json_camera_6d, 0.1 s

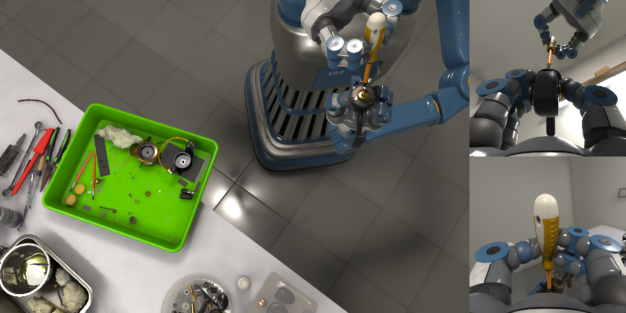R 188 -156 507, 51 78 -36, -82 57 8, 12, tips 0 -18 107, 15 17 109, -15 16 109. L 220 -97 641, -17 -22 -96, -97 -12 20, 23, tips 0 23 115, 15 -22 117, -15 -22 117. Camera 901, 0 -31 -95
{"right": {"position": [0.188, -0.156, 0.507], "rotation": [-0.263, -0.255, -0.931, -0.819, 0.569, 0.075], "gripper": 0.012, "thumb": [0.000, -0.018, 0.107], "index": [0.015, 0.017, 0.109], "middle": [-0.015, 0.016, 0.109]}, "left": {"position": [0.220, -0.097, 0.641], "rotation": [0.163, -0.968, 0.193, -0.972, -0.123, 0.202], "gripper": 0.023, "thumb": [0.000, 0.023, 0.115], "index": [0.015, -0.022, 0.117], "middle": [-0.015, -0.022, 0.117]}}

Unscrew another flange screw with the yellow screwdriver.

{"right": {"position": [0.189, -0.155, 0.507], "rotation": [-0.261, -0.255, -0.931, -0.819, 0.569, 0.074], "gripper": 0.000, "thumb": [0.000, -0.008, 0.100], "index": [0.015, 0.007, 0.102], "middle": [-0.015, 0.009, 0.104]}, "left": {"position": [0.220, -0.097, 0.639], "rotation": [0.163, -0.967, 0.194, -0.972, -0.123, 0.201], "gripper": 0.007, "thumb": [0.000, 0.007, 0.106], "index": [0.007, -0.009, 0.110], "middle": [-0.005, -0.010, 0.111]}}
